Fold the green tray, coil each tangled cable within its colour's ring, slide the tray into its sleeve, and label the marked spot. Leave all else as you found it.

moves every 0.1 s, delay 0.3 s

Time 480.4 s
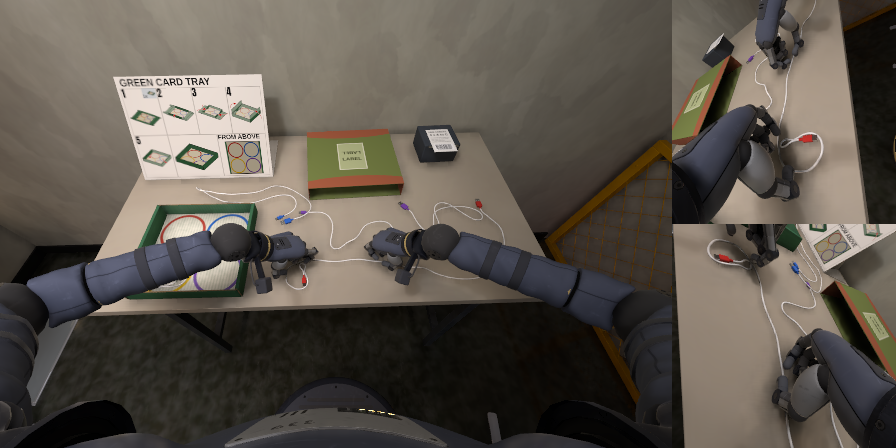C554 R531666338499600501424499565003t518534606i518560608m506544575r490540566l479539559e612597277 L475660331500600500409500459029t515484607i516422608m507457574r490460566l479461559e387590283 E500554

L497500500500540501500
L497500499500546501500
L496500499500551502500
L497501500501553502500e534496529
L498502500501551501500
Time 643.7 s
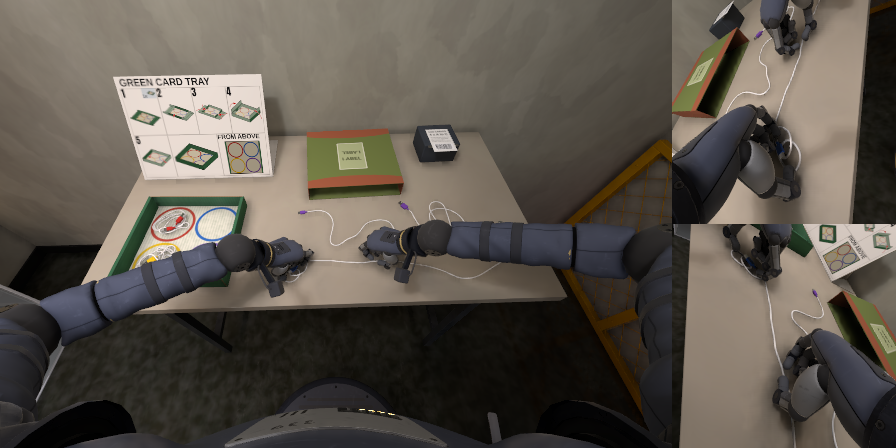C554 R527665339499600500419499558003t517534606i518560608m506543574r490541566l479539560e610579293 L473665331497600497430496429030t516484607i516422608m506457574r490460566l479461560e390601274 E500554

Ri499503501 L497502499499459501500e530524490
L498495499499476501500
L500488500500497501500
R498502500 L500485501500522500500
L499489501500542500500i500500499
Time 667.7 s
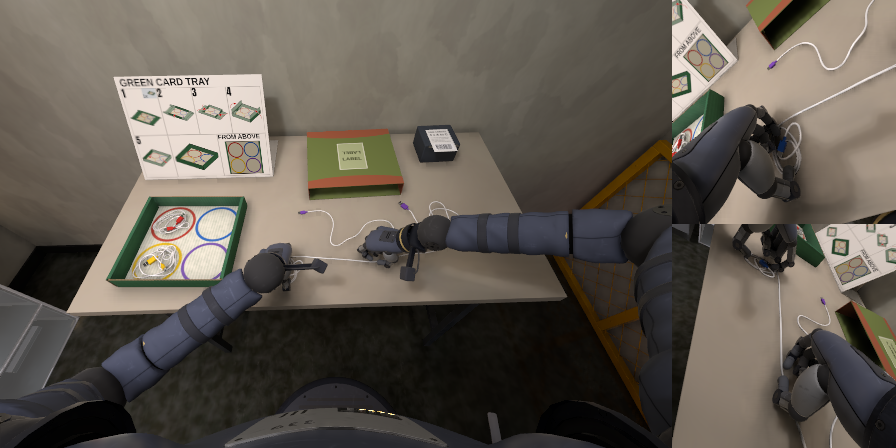C554 R527666338500600500412500548003t517534606i518560608m506543574r490541566l479539560e608574297 L470665331502600496527496404030t516484607i516422608m506456574r490460566l479461560e413624257 E500554

L500484500500516500500t500499500e481492507
L499485502500535500500i500501499
L498490502500546500500
L499495502500551500500
L500498501500553499500
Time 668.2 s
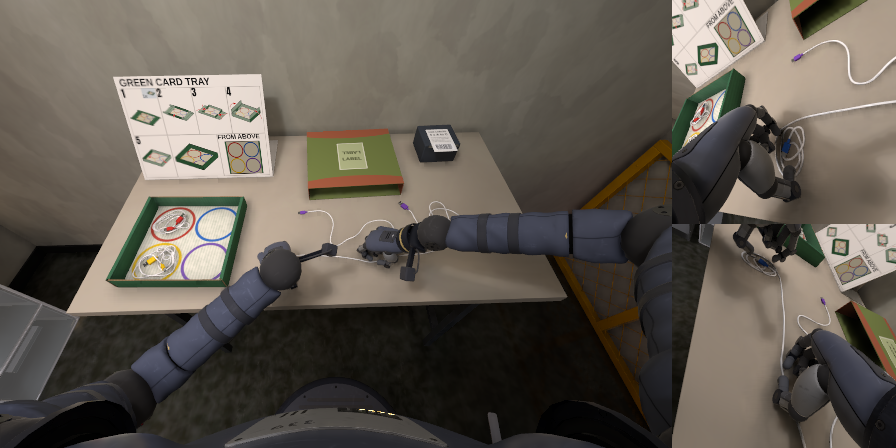C554 R527665338500600500412500548003t517534606i518560608m506543574r490541566l479539560e608574297 L470660330501600496532496405030t516484607i516421609m506457574r490460566l479461560e418626257 E500554

L500499501500552499500
L500499502500548499500
Ri499501502 L500500502500544499500
Rt501500501 L500500501499541499500
L501499501499539499500
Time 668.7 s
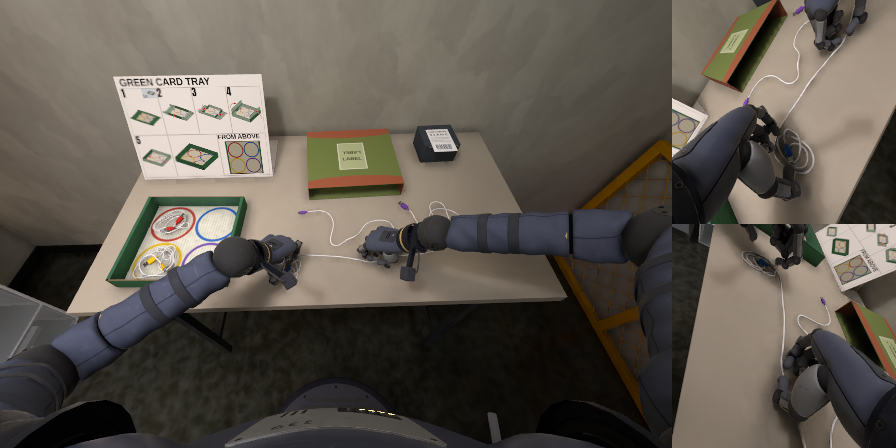C554 R527666338500600500412500548003t517534606i518560608m506543574r490541566l479539560e608574297 L470658331496600497438495422029t516484607i516422608m506456574r490460566l479461560e392607266 E500554

L501499502500539499500
L501500501500539499500
Rt499500499i499502501 L501500500500541499500
L501500500500545500500
L501500500500549500500
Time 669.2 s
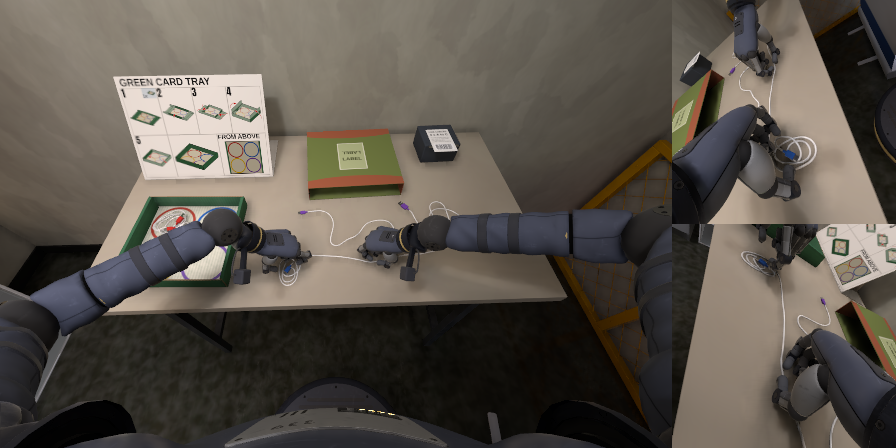C554 R527665338500600500412500548002t518534607i518559608m506543574r490541566l479539560e608574297 L470658331495600499403495477029t516484607i516422608m506456574r490460566l479461560e389599276 E500554

L502500501500551500500
L502501500500553500500
L501501500500552500500
L500502500500547501500
Ri499502502 L500503500500538501500
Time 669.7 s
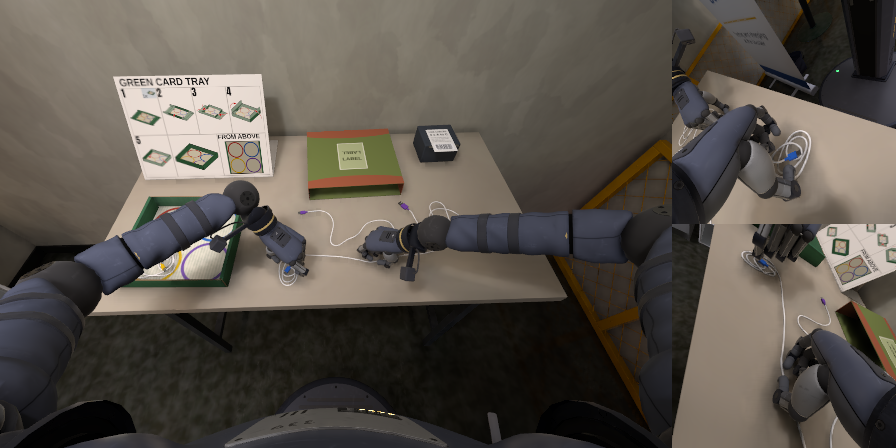C554 R527666338500600500412500548002t517534606i518560608m506543574r490541566l479539560e608574297 L471659331497600503426496567029t516484607i516422608m506456574r490460566l479461560e403596293 E500554

L500502500500522501500
L500501500499508500500
hold
L500500500500500500500
hold
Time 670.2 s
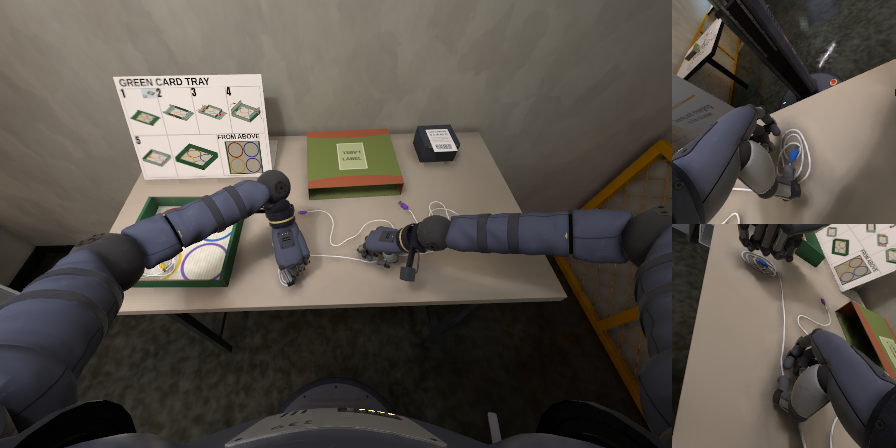C554 R527665338500600500412500548003t517534606i518560608m506543574r490541566l479539560e608574297 L470659331499600504471495596029t516484607i516422608m506456574r490460566l479461560e413594301 E500554

L500500501500501500500
L499501503500508500500
L499503505500514500500
L499509506500514500500
L499514504500511500500
L499515502
